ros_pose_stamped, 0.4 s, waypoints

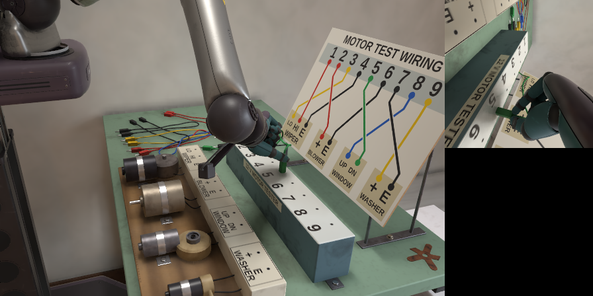R 505 -280 123, 77 -1 -64, 2 100 0, 0, tips 13 37 124, 16 53 126, 6 44 68, -10 42 60, -21 40 55. Base. Camera 148 -930 489, 30 85 -43, 94 -33 0
pose: {position: {x: 0.5051, y: -0.2804, z: 0.1229}, orientation: {x: 0.008, y: 0.905, z: -0.004, w: 0.426}}
gripper: {position: 0.0000}
thumb: {thumb_x: 0.0127, thumb_y: 0.0368, thumb_z: 0.1239}
index: {index_x: 0.0164, index_y: 0.0532, index_z: 0.1255}
middle: {middle_x: 0.0063, middle_y: 0.0438, middle_z: 0.0678}
ring: {ring_x: -0.0099, ring_y: 0.0416, ring_z: 0.0601}
little: {little_x: -0.0214, little_y: 0.0401, little_z: 0.0547}
base: {forward: 0.0000, left: 0.0000, turn_left: 0.000}

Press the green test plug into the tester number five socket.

pose: {position: {x: 0.5051, y: -0.2807, z: 0.1250}, orientation: {x: 0.008, y: 0.906, z: -0.005, w: 0.423}}
gripper: {position: 0.0103}
thumb: {thumb_x: 0.0160, thumb_y: 0.0286, thumb_z: 0.1247}
index: {index_x: 0.0148, index_y: 0.0646, index_z: 0.1249}
middle: {middle_x: 0.0063, middle_y: 0.0432, middle_z: 0.0742}
ring: {ring_x: -0.0099, ring_y: 0.0386, ring_z: 0.0641}
little: {little_x: -0.0216, little_y: 0.0392, little_z: 0.0597}
base: {forward: -0.0001, left: -0.0001, turn_left: 0.000}
